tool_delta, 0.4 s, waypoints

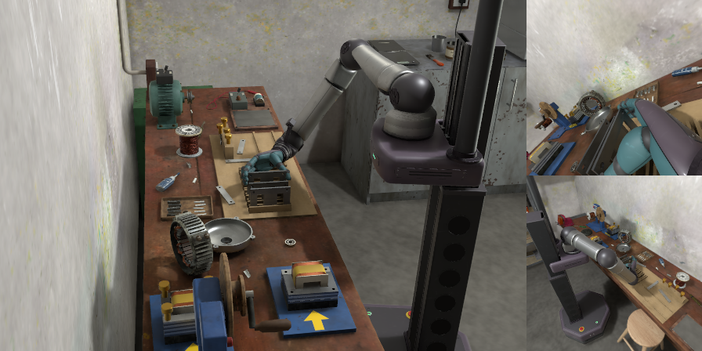R 27 903 1727, 13 22 -97, -98 -10 -16, 96, tips 14 -17 120, 20 115 118, 4 112 121, -13 111 119, -28 107 100. Base. Camera 994, 1 46 89, 100 -2 0

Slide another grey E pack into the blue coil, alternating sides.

R507507466502482501500t501507502i501491503m500498501r500498501 B500500499
